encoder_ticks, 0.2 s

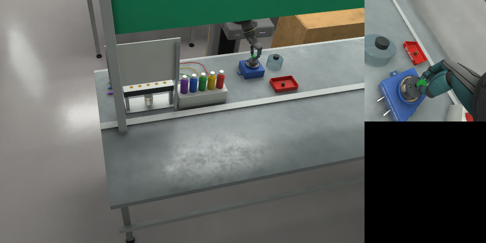R joints 76 23 63 126 16 15 -58, 455 -47 112, 0 0 -100, 92 39 0, 11, tips 13 27 104, 19 51 105, 4 51 105. Torso joints 487. Base. Camera 1865 -761 1249, -66 16 -74, 19 98 3
2915,2314,2761,3485,2228,2220,1384,11,13,27,104,19,51,105,4,51,105,487,0,0,2048

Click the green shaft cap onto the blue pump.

2903,2325,2748,3488,2222,2206,1383,0,15,52,93,17,36,99,4,38,99,487,0,0,2048
